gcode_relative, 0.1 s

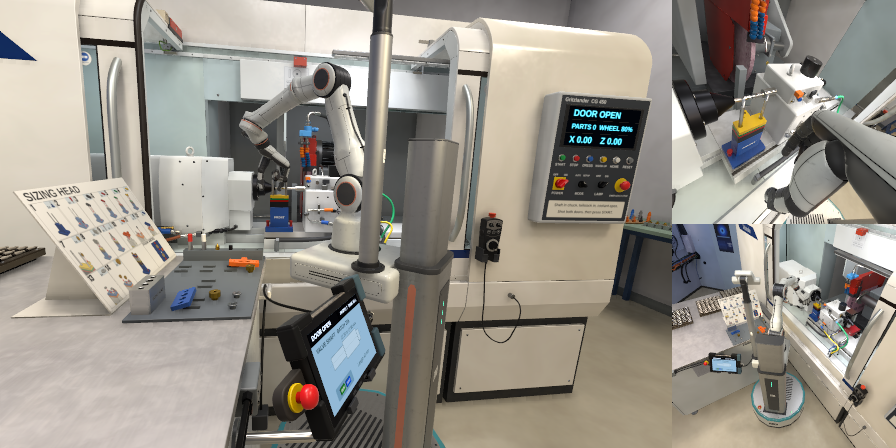R 595 -207 1135, 21 -2 -98, -38 -92 -6, 41, tips 21 22 177, 21 107 178, 9 62 105, -14 57 94, -30 56 85. Base. Camera -393 911 1273, 49 -85 -20, -86 -51 4

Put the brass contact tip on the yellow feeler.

G91 G1 X-2.1 Y12.3 Z5.5 A1.1 B1.7 C7.1 S26.6
M100 (thumb) 0.0 3.3 0.0
M100 (index) 0.0 -4.4 0.0
